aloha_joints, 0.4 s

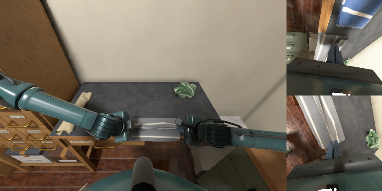R joints 61 61 -94 133 23 -59 3, 411 -167 911, 59 22 -77, 80 -15 57, 2. L joints 93 32 -124 125 -148 54 34, 413 53 912, 49 -30 -82, 87 17 47, 2. Torso joints 445. Base. Head 0 42. Camera 113 0 1380, 74 0 -67, 0 -100 0
[1.628, 0.559, -2.159, 2.185, -2.578, 0.943, 0.587, 0.02, 1.069, 1.072, -1.636, 2.318, 0.399, -1.030, 0.059, 0.02, 0.445, 0.000, 0.000, 0.000, 0.001, 0.735]

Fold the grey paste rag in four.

[1.556, 0.547, -2.180, 2.220, -2.705, 1.015, 0.668, 0.04, 0.994, 1.081, -1.671, 2.346, 0.249, -1.040, 0.135, 0.04, 0.445, 0.000, 0.000, 0.000, 0.000, 0.735]
